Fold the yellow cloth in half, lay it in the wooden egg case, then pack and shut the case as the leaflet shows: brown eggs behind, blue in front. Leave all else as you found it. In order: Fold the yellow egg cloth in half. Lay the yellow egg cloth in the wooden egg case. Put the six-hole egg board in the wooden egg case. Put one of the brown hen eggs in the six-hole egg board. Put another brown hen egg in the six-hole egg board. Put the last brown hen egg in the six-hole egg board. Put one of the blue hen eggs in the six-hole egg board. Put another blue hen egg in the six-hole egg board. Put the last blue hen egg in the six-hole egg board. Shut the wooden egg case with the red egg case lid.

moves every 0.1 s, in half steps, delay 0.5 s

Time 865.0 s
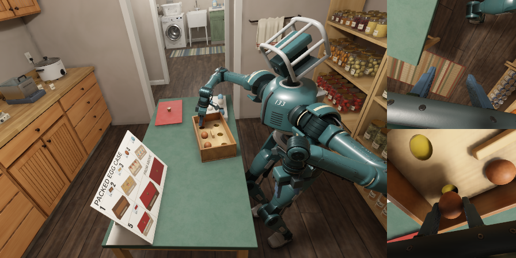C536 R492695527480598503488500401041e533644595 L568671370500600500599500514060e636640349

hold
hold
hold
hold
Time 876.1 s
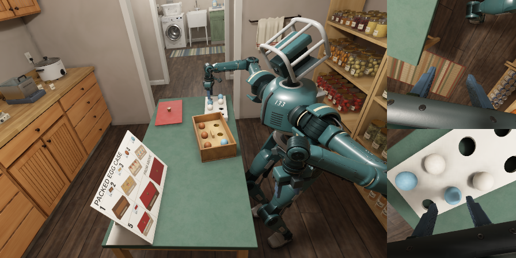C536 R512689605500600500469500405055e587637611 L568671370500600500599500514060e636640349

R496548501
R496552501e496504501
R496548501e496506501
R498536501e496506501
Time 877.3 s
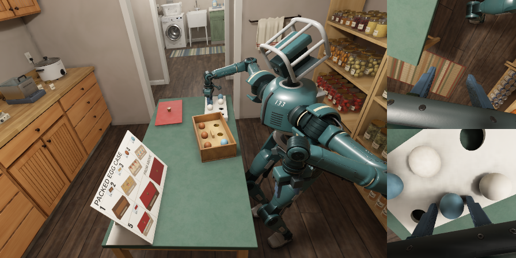C536 R510703605500600500469500405055e585638611 L568671370500600500599500514060e636640349

hold
R499476502
R500446500
R501418490
R503406476500498500500
R505420445500496500500e494502500
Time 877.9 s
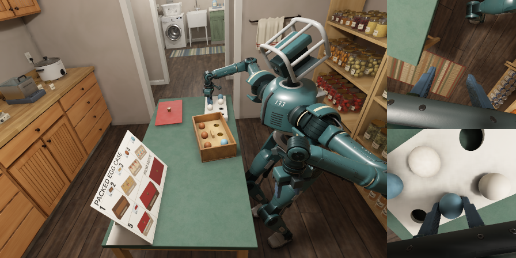C536 R510703604500600500469500405041e585638611 L568671370500600500599500514060e636641349

R506448414500494500500e483510501
R508474394500494500500
R509488390500494500500
R511494389498494499500
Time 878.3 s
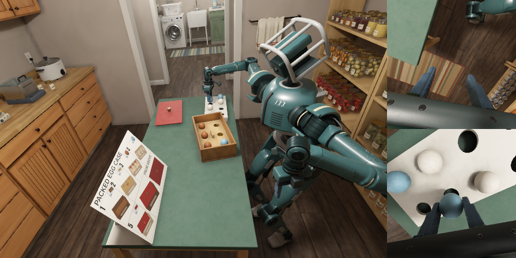C536 R510693604500600500469500405041e586637611 L568671370500600500599500514060e636641349

R510496384498494499500
R510494386498494499500
R510494386498494499500
R510494386498492499500
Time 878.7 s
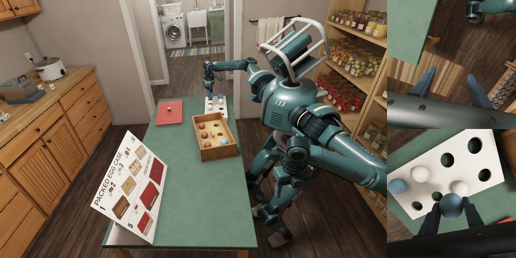C536 R512681588500600501473500404041e583638611 L568670370500600500599500514060e636640349

R510494386498492499500
R510494386498494499500
R510494386498494499500
R512494387500494500500e384502440 Le500502500
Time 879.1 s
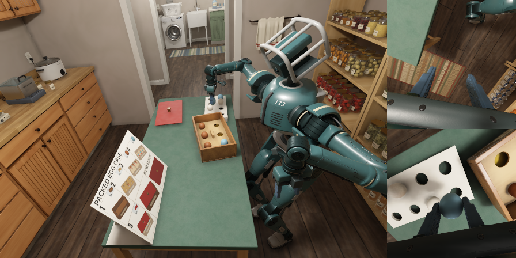C536 R514680568500600501476501403041e573638611 L568671370500600500599500514060e636640349

R512494387499494502500
R510494386498494501500
R510498393498494499500
R507506417
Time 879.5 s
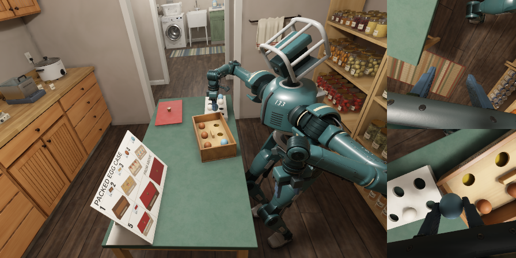C536 R517678541500600500482500402041e552639606 L568671370500600500599500514060e636640349

R505514445498496499500
R503514474
hold
hold
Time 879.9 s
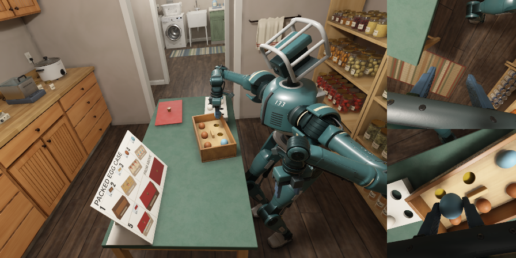C536 R519677518500600500486500401041e528639590 L568671370500600500599500514060e636641349

hold
R499518502
R501540502
R501564504e509520511
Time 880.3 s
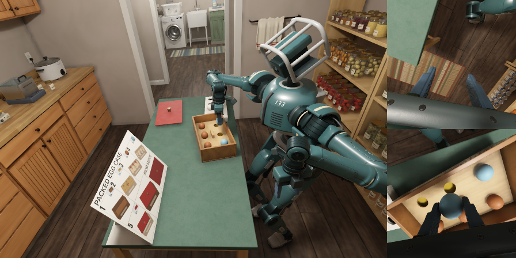C536 R521679505500600500489500401041e518640578 L568671370500600500599500514060e636641349

R502578507
R502574507
R503560505
R499540504
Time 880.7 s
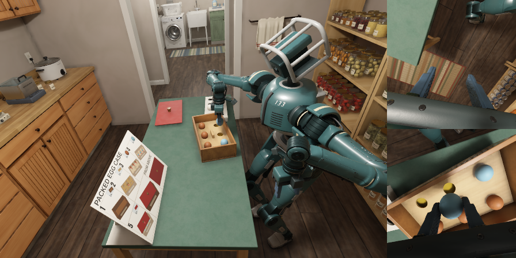C536 R521680505500600500489500401041e518641579 L568671370500600500599500514060e636641349

R499526502502500501500
R500512500
R504506501500500500515
R504504501
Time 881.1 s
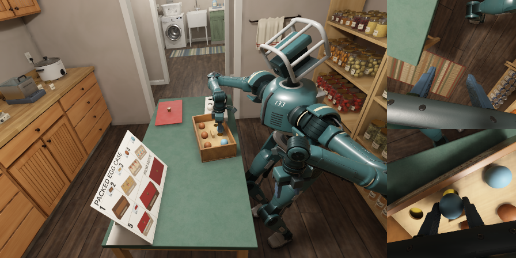C536 R521693506500600500489500401041e520646581 L568671370500600500599500514060e636641349

hold
hold
hold
hold
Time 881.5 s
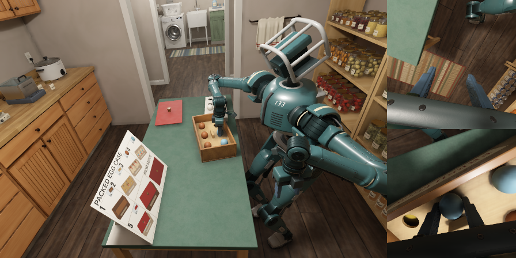C536 R521701506500600500489500401041e520649581 L568671370500600500599500514060e636641349

R500472500
R499442502
R501416511500502500500
R503408526500506500500
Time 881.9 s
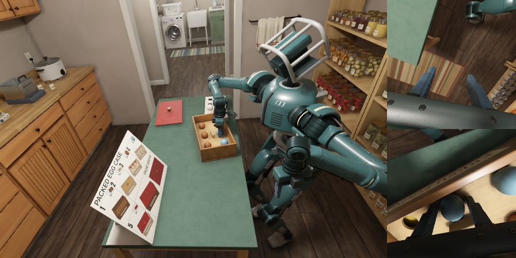C536 R521702506500600500489500401056e521649582 L568671370500600500599500514060e636641349

R506430560500512500500
R509466592501516498500
R512492610501520498500
R513504614502520501500
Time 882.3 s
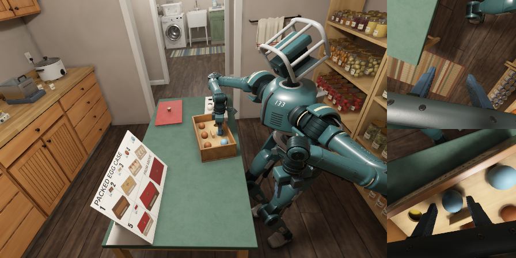C536 R521694507500600500489500401056e520647582 L568671370500600500599500514060e636641349

R512508616502520501500
R512510616502520499500
R512510616501520498500
R512510616500522500500e643490523
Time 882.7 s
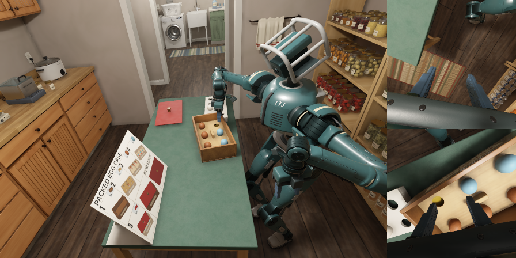C536 R523682521500600499480499402056e530641592 L568671370500600500599500514060e636641349

R512510616502522501500e632500511
R513508614502520501500
R513508614502520501500
R512510616502520499500
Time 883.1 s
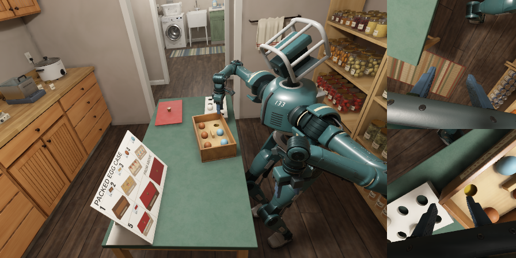C536 R525683542500600500467500406056e559639608 L568671370500600500599500514060e636641349

R511510613501520498500e564498487
R511510613500520500500e554500486
R513510614502522501500e543498487
R513508614502522501500e530498490
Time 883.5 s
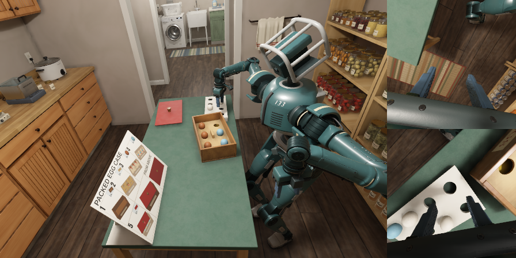C536 R527685569500600499452499412056e587637611 L568671370500600500599500514060e636641349

R512508612502520501500e516502494
R511508607502518501500e507504498
R509508590502516501500
R506506564500512500500
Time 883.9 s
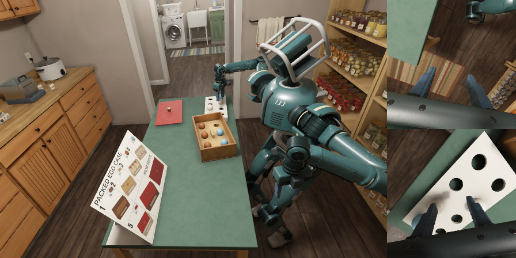C536 R530687593500600499439499421056e603636608 L568671370500600500599500514060e636640349

R503502534501506498500
hold
hold
hold
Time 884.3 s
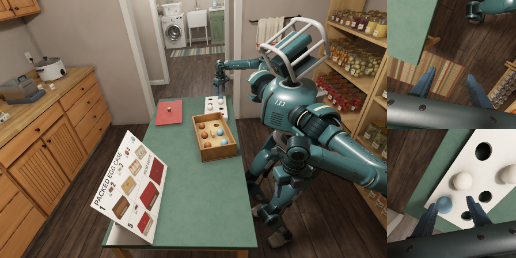C536 R532689616500600500429499430056e607637606 L568670370500600500599500514060e636640349

hold
R498516499
R498534501
R497546503
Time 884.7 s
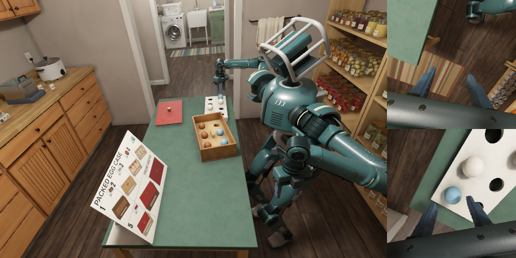C536 R533690622500600500426500433056e606636607 L568671370500600500599500514060e636640349

R497548503e498510501
R498544501e498510501
R498536501e498510501
R498520501
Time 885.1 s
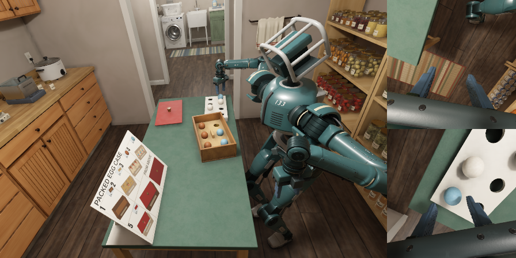C536 R532692622500600500426500433056e606636607 L568671370500600500599500514060e636640349

hold
R500500500
R500500500500500500484
hold
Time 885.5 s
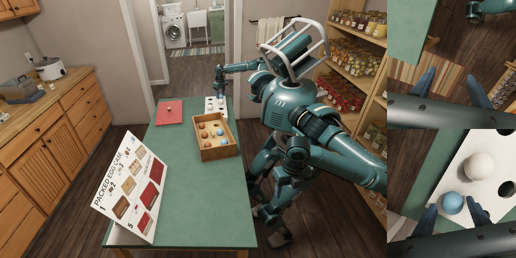C536 R532701623500600500426500433056e605638607 L568671370501600500599499514060e636641349

hold
hold
R502500501
hold
hold
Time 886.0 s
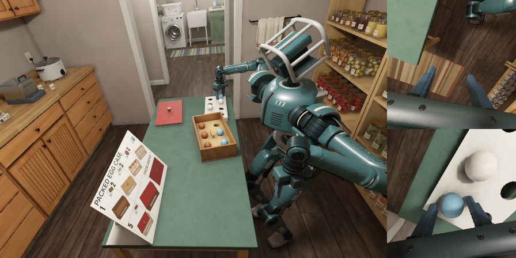C536 R532703623500600500426500433056e605639607 L568671370500600500599500514060e636641349

R502476501
R502450501
R500422494
R497408482500496500500e502488499
R491420452500490500500e500494500
R485444423500484500500e493496502
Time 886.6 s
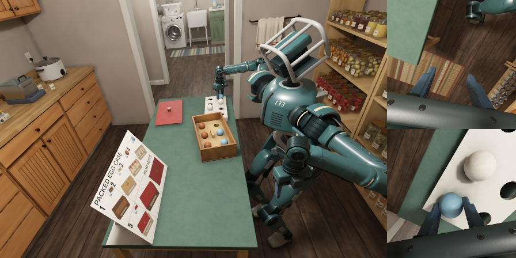C536 R531703623500600500426500433041e605639607 L568671370500600500599500514060e636641349

R482470403500480500500e486500504
R482486397500476500500e479504507
R480494394500476500500e473502509
R480494394500476500500e464500510
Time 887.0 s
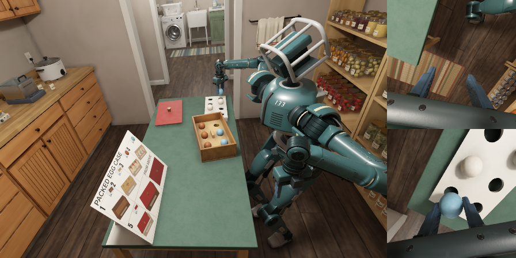C536 R531688621500600500426500432041e606636607 L568671370500600500599500514060e636641349

R481494393498476499500e453500511
R481494393498476499500e440502512
R481494393498476499500e428508512
R480494394500476500500
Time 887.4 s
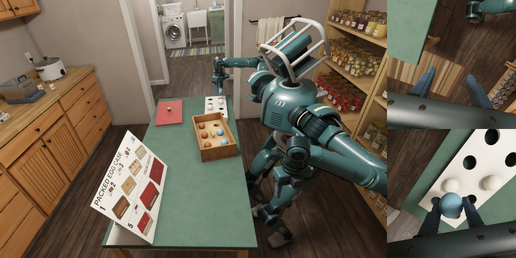C536 R528680603500600501437500423041e603636608 L568670370500600500599500514060e636641349

R480494394499478502500
R480494394498478499500
R481494393498476499500
R481494393498476499500
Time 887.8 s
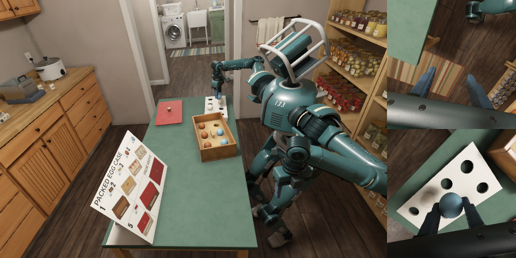C536 R525679580500600501451501413041e593636610 L568671370500600500599500514060e635641349

R482496395498476499500
R483498399500478500500
R487508423500484500500
R492516450498490501500
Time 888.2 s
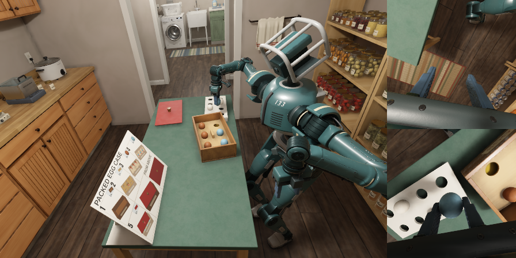C536 R521678558500600501467501406041e573637611 L568671370500600500599500514060e636641349

R496514476498494501500
hold
hold
hold
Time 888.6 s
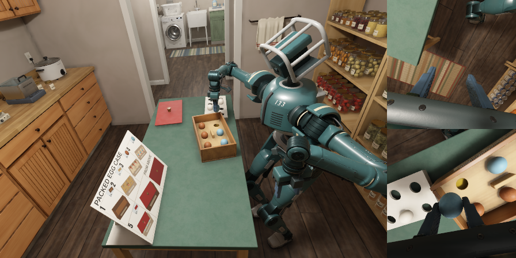C536 R518677536500600501483501401041e546640603 L568671370500600500599500514060e636641349

hold
R499518502
R501540504
R503564505
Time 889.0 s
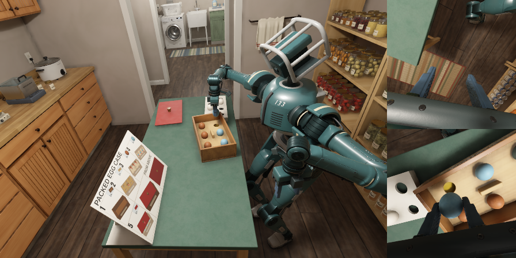C536 R517679529500600500488500401041e540641599 L568671370500600500599500514060e636641349

R503576505
R503572505
R501560504
R499542502
R500526500
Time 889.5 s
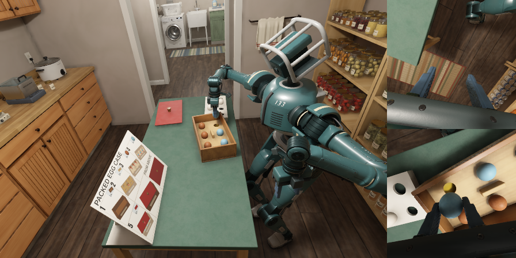C536 R516683530500600500488500401041e541642600 L568671370500600500599500514060e636641349

R500512500
R502504501501500498515
hold
hold
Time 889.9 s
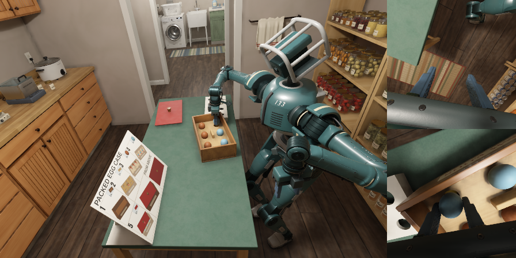C536 R517698531500600500488500401041e544644601 L568671370500600500599500514060e636641349

hold
hold
hold
R498476499
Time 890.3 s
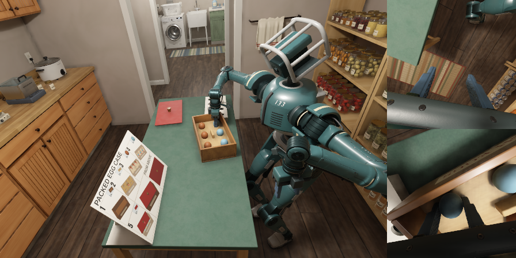C536 R517701531500600500488500401043e544645601 L568671370500600500599500514060e636641349

R498448499
R493420504499502502500
R484410512501504504500
R459430534502510507500
R433460553504516509500
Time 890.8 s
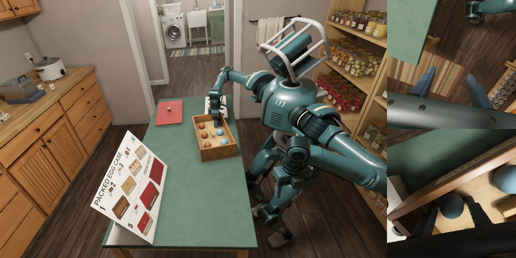C536 R517701531500600500488500401056e544645601 L568671370500600500599500514060e636641349

R417490565502520513500
R414506569502520513500
R413512571504520514500
R412512573506520514497
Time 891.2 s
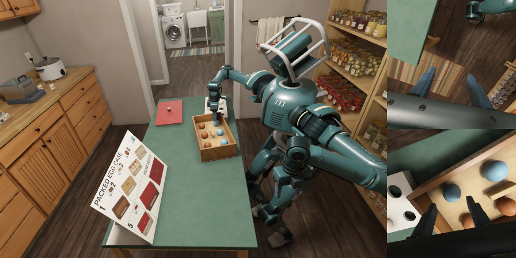C536 R515687532499600500487500401056e543642601 L568671370500600500599500514060e636641349

R413514571506520514500
R413514571506520514500
R413514571506520514500
R413512571508520515500e481502493
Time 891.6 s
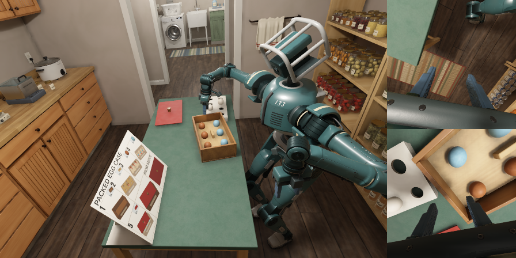C536 R500683544491600502474500403056e547641604 L568671370500600500599500514060e636641349

R411514570508520515500e476504489
R411512570508520515500e471506485
R412514573509522513500e464510479
R412512573509520513500e461508476
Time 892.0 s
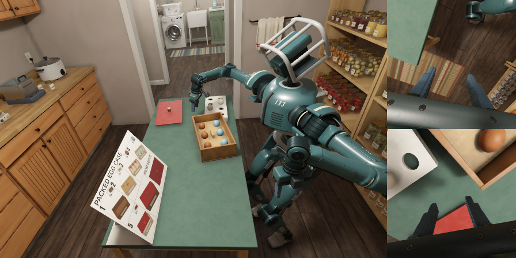C536 R481685559482598508460500408053e547642603 L568671370500600500599500514060e636641349

R413512571511520513500
R413512571511520513500
R416514569511520512500
R419516566509520511500
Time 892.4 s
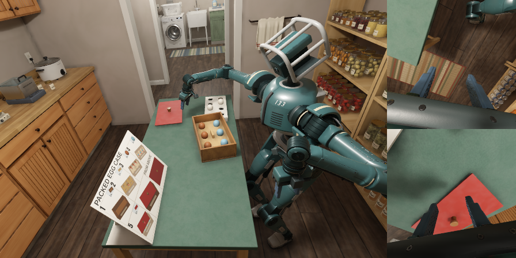C536 R463688574475596516447500415053e543643601 L568671370500600500599500514060e636641349

R438520551508514509500
R460522532507508506500
R481516515505504504500
R493508504
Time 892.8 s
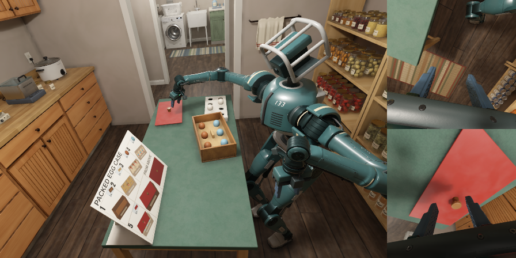C536 R445690589470592526435500424053e534645595 L568671370500600500599500514060e636641349

hold
hold
R498514501
R497530503
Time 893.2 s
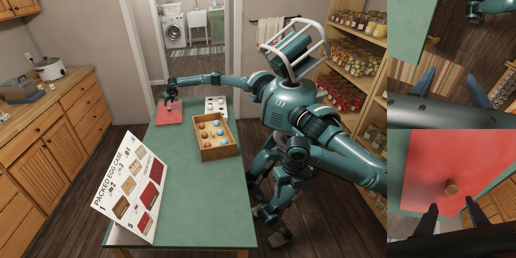C536 R432693599469589533427500431053e524647586 L568671370500600500599500514060e636641349

R498542501
R498544501
R496540501499500502500
R498532501
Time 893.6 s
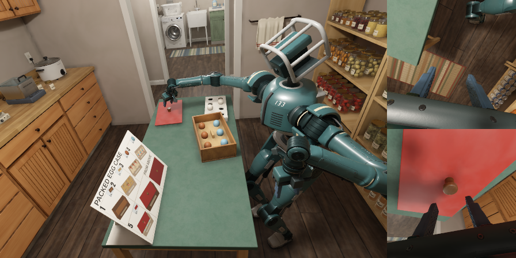C536 R431695600468588535427500432053e523647585 L568671370500600500599500514060e636641349

R499518502
hold
hold
R500500500500500500460
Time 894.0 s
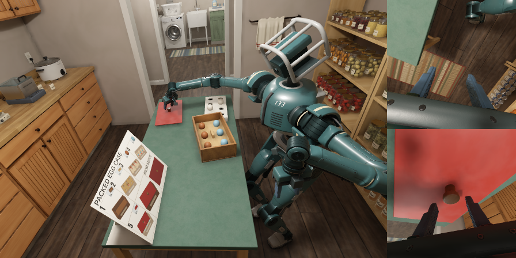C536 R430703601468588535427500432053e523650584 L568671370500600500599500514060e636641349

R500500500500500500460
R500500500500500500460
R500500500500500500460
R500500500500500500465
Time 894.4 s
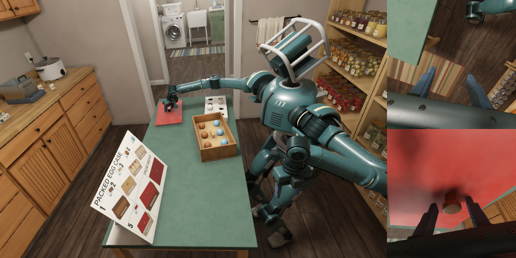C536 R430707601468588535427500432053e523651584 L568671370500600500599500514060e636641349

hold
hold
hold
R502478494
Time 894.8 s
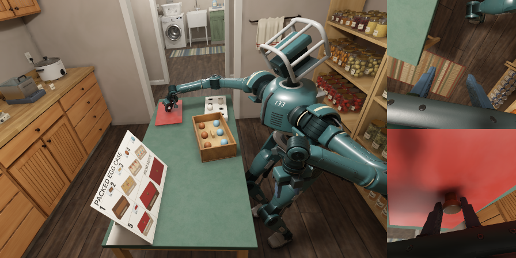C536 R430707601467588534427499432031e523651584 L568671370500600500599500514060e636641349

R504454485
R510430459
R516420436500498500500
R523422421500496500500
R526430416
R533440414499498502500
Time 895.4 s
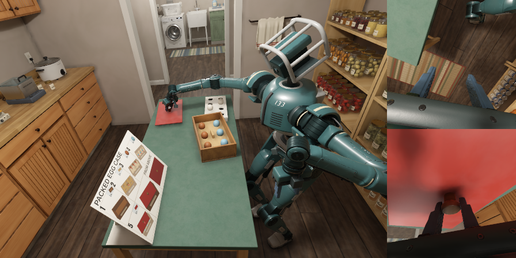C536 R430706600468588535427500432030e523651584 L568671370501600500599499514060e636641349

R542448412499498502500
R552460413500496500500
R558468413
R566478417498498499500
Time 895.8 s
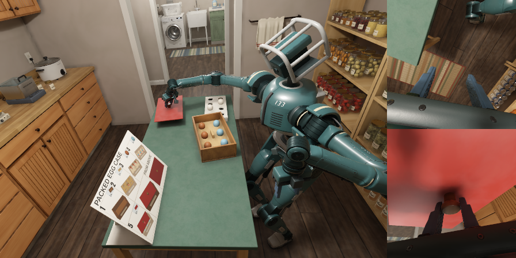C536 R434690587467588534428500431030e525646587 L568671370501600500599499514060e636641349

R572484417
R575490420500498500500
R575494420500496500500
R577496420
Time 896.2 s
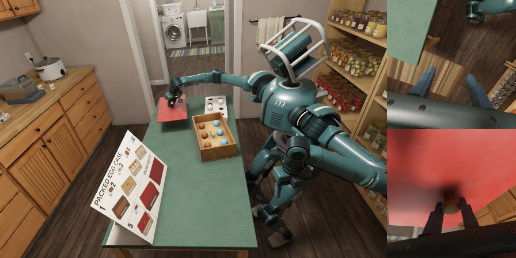C536 R444680569466588534429500430030e526644588 L568671370501600500599499514060e635641349

R578496418498498499500e487496488
R578496418e482486484
R577496420500496500500e476476476
R577496420500496500500e473466469 Le499498502
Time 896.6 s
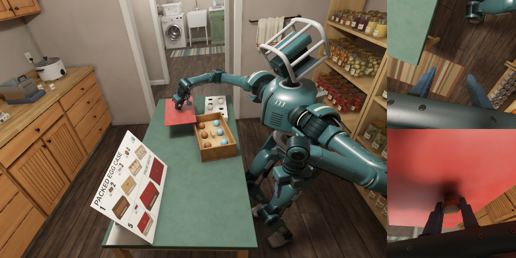C536 R459678552466588534430500429030e527644589 L568671370501600500599499514060e635641349

R578496418e469458464
R577496420498498499500e466450451
R578496418498496499500e466440444
R577498420e466436430
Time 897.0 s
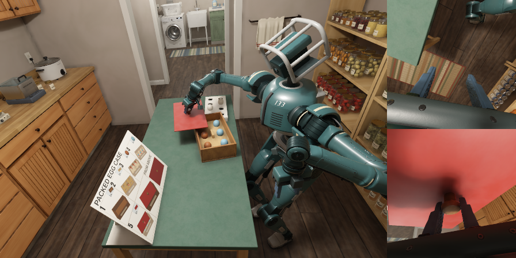C536 R475677536465588533431500428030e524643587 L568671370501600500599499514060e635641349

R574500424e470430425
R558510442501498498500e480442434
R538516461e488458455
R520512481
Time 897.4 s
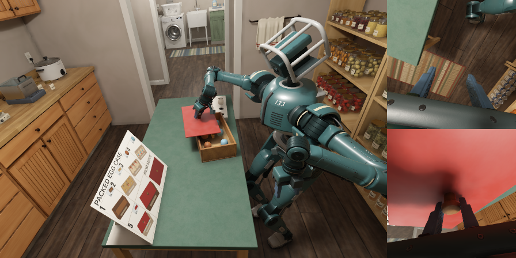C536 R491677520465588532432499427030e518635579 L568671370501600500599499514060e636641349

hold
hold
R500498500
R500500500
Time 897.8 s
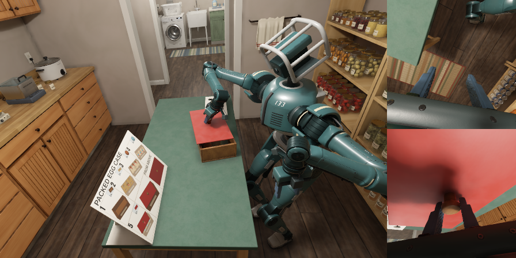C536 R504678507465588532433500426030e512622565 L568671370501600500599499514060e636641349

R502508501500498500500e500500500
R505518504e502496501
R505520504e502490501
R502514501e501490496
R502508501e501494498
R505504504
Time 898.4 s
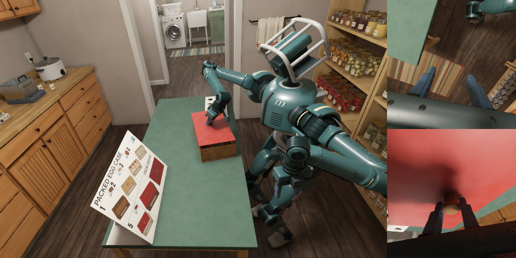C536 R506679506465588532433500426030e511620562 L568671370500600500599500514060e636641349

R506502508
R506502508
R504502507
R503504505
